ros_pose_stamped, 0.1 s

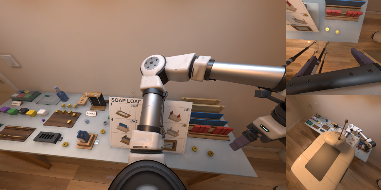R 415 -321 1158, -1 0 -100, 29 -96 -1, 110. Base. Camera 252 8 1485, 73 7 -68, 10 -100 0
pose: {position: {x: 0.4152, y: -0.3208, z: 1.1579}, orientation: {x: -0.989, y: -0.147, z: 0.003, w: 0.002}}
gripper: {position: 0.1100}
base: {forward: 0.0000, left: 0.0000, turn_left: 0.000}

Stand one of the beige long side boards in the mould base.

pose: {position: {x: 0.4709, y: -0.3365, z: 1.1309}, orientation: {x: -0.968, y: -0.250, z: -0.001, w: 0.002}}
base: {forward: 0.0000, left: 0.0001, turn_left: 0.000}
